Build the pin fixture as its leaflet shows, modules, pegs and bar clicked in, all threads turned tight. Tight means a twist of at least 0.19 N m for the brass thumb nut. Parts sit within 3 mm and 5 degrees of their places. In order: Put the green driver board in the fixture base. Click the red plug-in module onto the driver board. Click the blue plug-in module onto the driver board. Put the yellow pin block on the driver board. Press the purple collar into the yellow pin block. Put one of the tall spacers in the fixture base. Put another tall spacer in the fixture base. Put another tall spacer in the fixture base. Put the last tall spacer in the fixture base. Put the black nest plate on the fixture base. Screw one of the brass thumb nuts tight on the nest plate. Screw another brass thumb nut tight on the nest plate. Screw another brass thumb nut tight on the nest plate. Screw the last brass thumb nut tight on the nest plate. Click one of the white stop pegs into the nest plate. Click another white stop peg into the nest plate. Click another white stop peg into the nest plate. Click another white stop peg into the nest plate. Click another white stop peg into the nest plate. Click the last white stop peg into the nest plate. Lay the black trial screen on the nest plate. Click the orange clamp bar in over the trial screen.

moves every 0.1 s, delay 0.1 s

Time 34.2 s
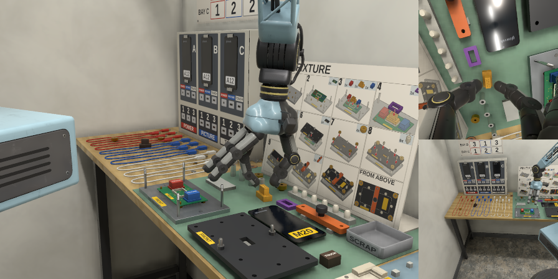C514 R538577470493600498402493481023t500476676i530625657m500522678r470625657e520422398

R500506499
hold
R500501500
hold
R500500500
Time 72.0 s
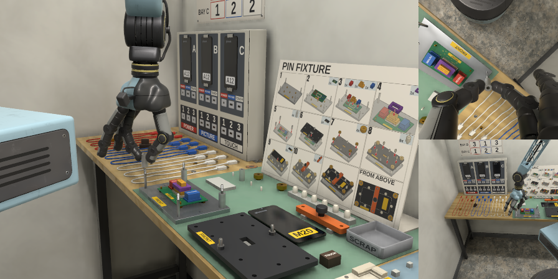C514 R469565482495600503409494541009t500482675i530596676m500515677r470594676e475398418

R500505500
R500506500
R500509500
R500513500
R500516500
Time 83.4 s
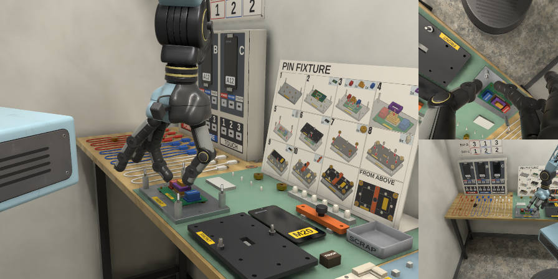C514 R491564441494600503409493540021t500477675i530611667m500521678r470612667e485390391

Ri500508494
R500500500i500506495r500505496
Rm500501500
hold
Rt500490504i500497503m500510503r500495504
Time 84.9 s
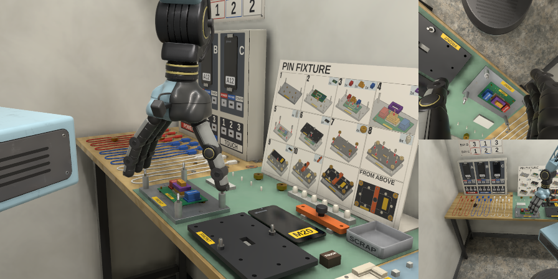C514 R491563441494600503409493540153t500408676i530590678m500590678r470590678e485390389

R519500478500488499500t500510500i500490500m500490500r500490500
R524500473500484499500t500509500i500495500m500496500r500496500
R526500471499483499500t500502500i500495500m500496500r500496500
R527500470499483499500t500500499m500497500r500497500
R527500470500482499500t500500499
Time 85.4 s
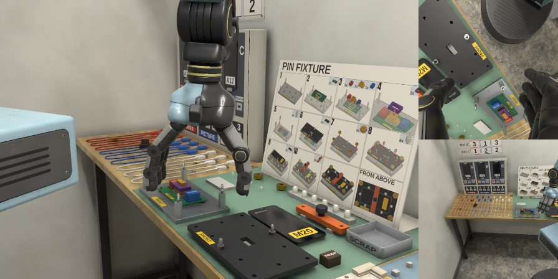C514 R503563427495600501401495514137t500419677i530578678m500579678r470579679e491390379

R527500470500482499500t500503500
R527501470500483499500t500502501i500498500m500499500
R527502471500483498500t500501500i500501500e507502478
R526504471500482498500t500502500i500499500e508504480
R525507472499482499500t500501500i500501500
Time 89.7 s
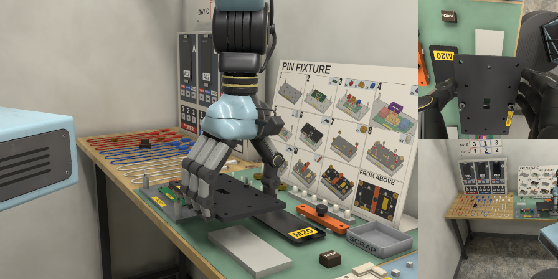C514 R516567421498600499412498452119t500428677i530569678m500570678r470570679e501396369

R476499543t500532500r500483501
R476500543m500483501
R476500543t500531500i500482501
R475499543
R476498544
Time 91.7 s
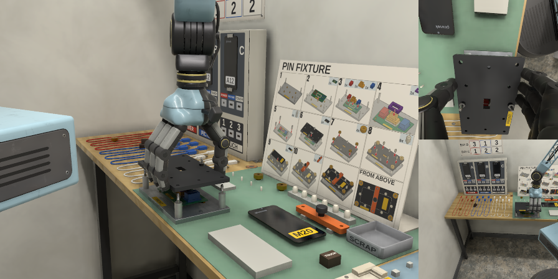C514 R496569457497600501412498452119t500428676i530569678m500570678r470570679e499401396

R500500500
hold
hold
R500500500
R500502500
R500504500
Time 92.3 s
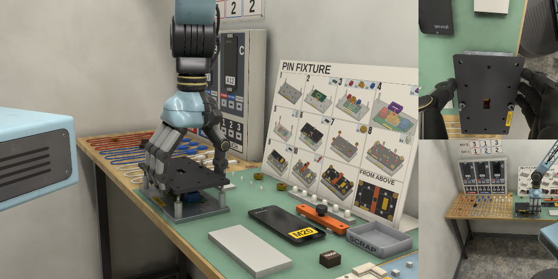C514 R496570457497600501412498452119t500428676i530569678m500570678r470570679e500402397

R500505500
R500505500
R500504500
R500504500
R500504500
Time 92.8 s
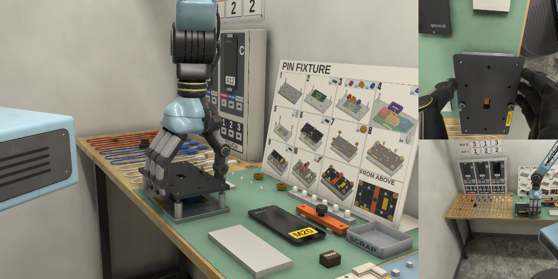C514 R496573457497600501412498452119t500428676i530569678m500570678r470570679e500403399

R500504500
R500504500
R500504499
hold
hold
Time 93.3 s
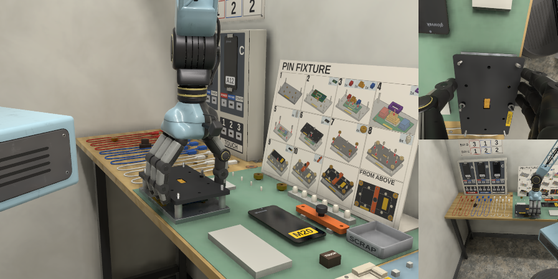C514 R496576457497600501412498452119t500428676i530569678m500570678r470570679e501405401

hold
Rt500520501i500489501m500489501r500490501
Rt500503500i500498500m500498500r500498500
R500500500t500499500i500501500m500501500r500501500
hold
Ri500501500m500501500r500501500
R500499500t500500501i500501500m500501500r500501500
R500496500t500497500i500504500m500504500r500504500
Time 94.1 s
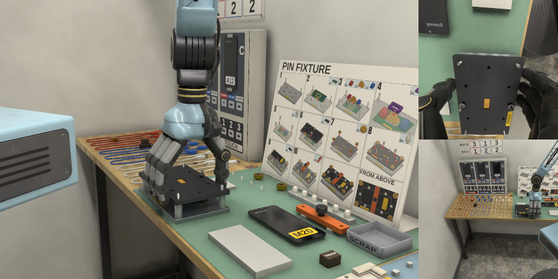C514 R496576457497600501412498452123t500425676i530571678m500571678r470572678e501405401

R500491500t500494500i500506500m500506500r500506500
R500482500t500496500i500504500m500505500
R500475500t500498500m500502500r500502500
R500476499
R500482499t500501500
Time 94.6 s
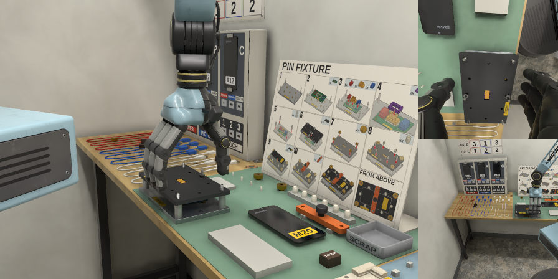C514 R496567457497600502412498452133t500420676i530576678m500577678r470577679e499401395

R500488501
R500492500
R499496500
hold
hold
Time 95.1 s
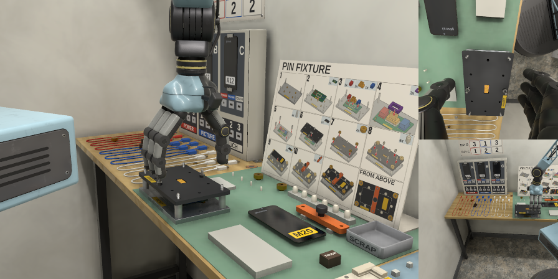C514 R496562457497600501412498452133t500421676i530576678m500577678r470577679e497397391

Ri500501500
Rt500498500i500508499m500502500r500508498
Rt500493501i500519496m500506501r500521494
Rt500491501i500536487m500511500r500536486
Rt500490500i500534485m500511500r500536483
Rt500492499i500525486
hold
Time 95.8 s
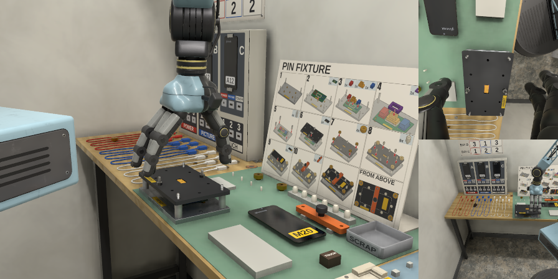C514 R496562457497600501412498452149t500413677i530603671m500586678r470604670e497398391

Ri500508494r500507495
Ri500505496
R500500501t500503500i500503497m500498500
R496500508500501500500t500506501m500495500
R491500518501503500500t500509500m500492500
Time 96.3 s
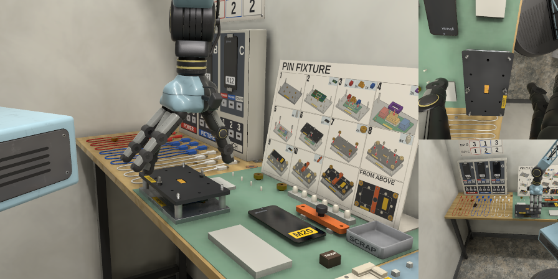C514 R496562457497600501412498452153t500408676i530624658m500590678r470625657e497398391

R485500529501504500500t500510500m500490500
R482500537502505501500t500510499m500490499
R480500540502506501500t500509499m500490499
R480500540502506501500t500507500m500490500
R479500540503506501500t500506500m500490500
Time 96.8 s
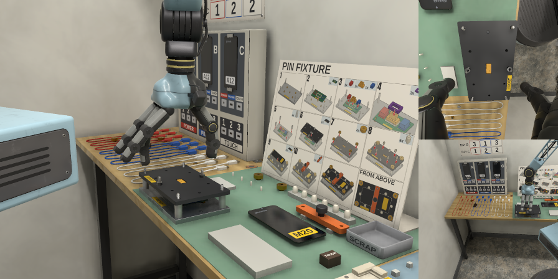C514 R489562473496600504409498460130t500422676i530624657m500575678r470625657e495400401

R480500540503506501500t500506500m500489500
R480500540503506500500t500507500m500489500
R480500540502506500500t500508500m500489500
R480500540502506500500t500508500m500488500
R480499541503505500500t500508500m500488500
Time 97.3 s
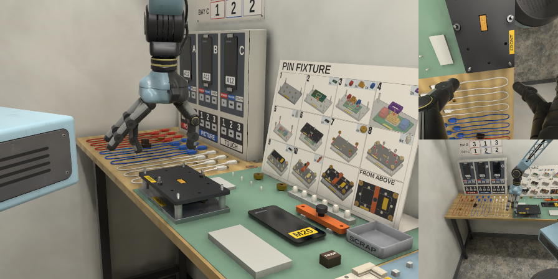C514 R478562495496600508404498471105t500431676i530624657m500559678r470625657e490405416

R480499541503505501500t500509500m500488500
R480500540503506501500t500509500m500489500
R481500540503506500500t500509500m500488500
R479500540503506500500t500509500m500488500
R479500540503506500500t500509500m500488500
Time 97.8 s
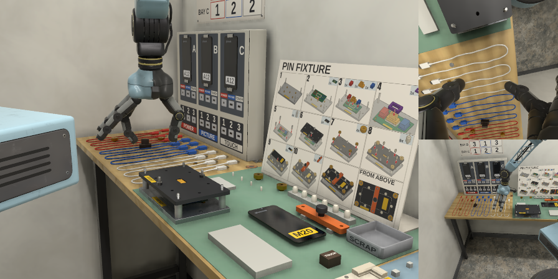C514 R468562515496599512402498480079t500441676i530624657m500543678r470625657e483411429

R480500540503506500500t500510500m500489500
R480499540503506500500t500511500m500495500
R480499540503506500500t500512500m500496500
R480500540503506499500t500512500
R480500541503506499500t500512500m500498500
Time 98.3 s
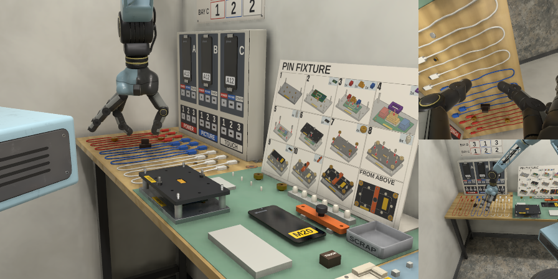C514 R456562540497599517400498493049t500457676i530624657m500528678r470625657e474418442

R480500540503505500500
R480500540503505500500t500509498i500498502m500486496r500498501
R480500540503506499500t500502500i500501500m500499500r500499500
R479500540503506499500t500503500r500501499
R480500541503506499500
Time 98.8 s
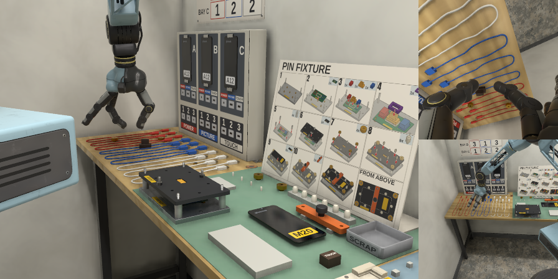C514 R446562562500598521400499503027t500470676i530624657m500520676r470623658e464428455

R481500540503506499500t500502500
R480500540503506499500m500502500
R480500540503506500500m500501500
R480500541503506500500
R481502541503506499500
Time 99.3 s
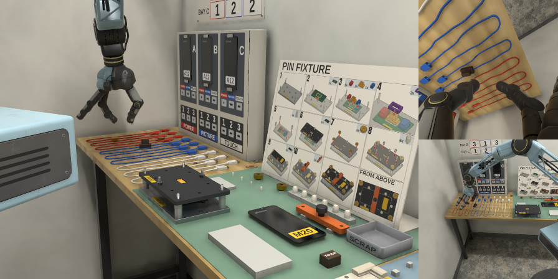C514 R435562584503597524401499515032t500471676i530625656m500526678r470625656e451441466

R480506540503506499500
R480511538504506499500
R484521533504506499500
R487529526503505498500
R493528515502504499500
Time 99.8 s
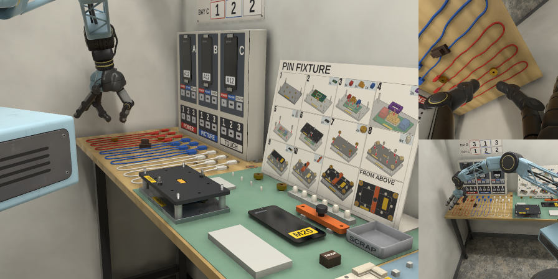C514 R425566603506596527403499525032t500471676i530625656m500526678r470625656e436464477

R498521506502502499500
R502509501
R501503500
R500500500501500500500
hold
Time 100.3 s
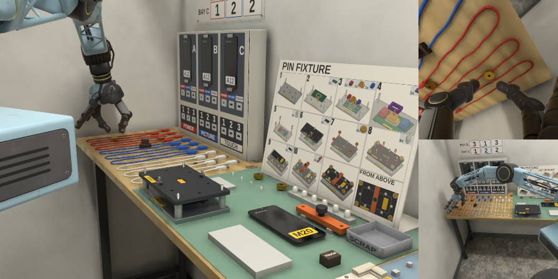C514 R423576609509595529405500530032t500471676i530625656m500526678r470625656e432475479

hold
R500507500
R499514500
R499516500
R499513500
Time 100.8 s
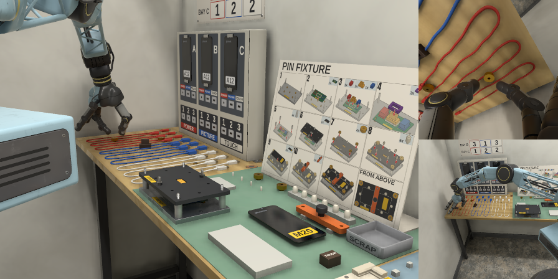C514 R423579609509595529405500530032t500471676i530625656m500526678r470625656e432476480

R500509500
R500506500
hold
hold
Rt500504500m500497500
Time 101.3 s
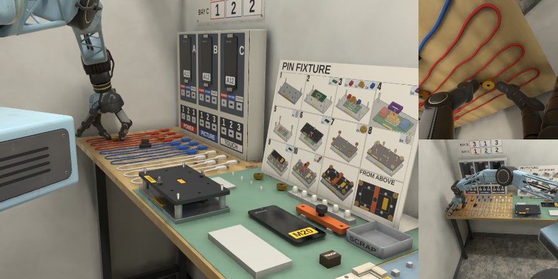C514 R423584609510595530405500530032t500471676i530625656m500526678r470625656e431479480

Rt500505500m500495500
hold
Rt500505500m500495500
Rt500501499i500499501m500498499r500499501
Rt500504499i500497502m500494498r500496503
Rt500507498i500493506m500490496r500493506
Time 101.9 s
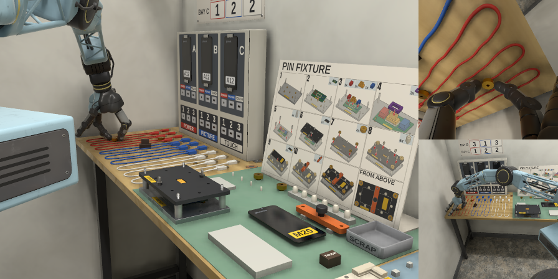C514 R423584609510595530405500530023t500475676i530625657m500521678r470625657e431479480

Rt500508498i500493506m500489497r500493506
R500497500t500507498i500492506m500492497r500492506
R500491500i500492506m500491497r500492506
R502478497t500506498i500492506m500492497r500492506
R504461491t500503499i500492505m500496499r500492505
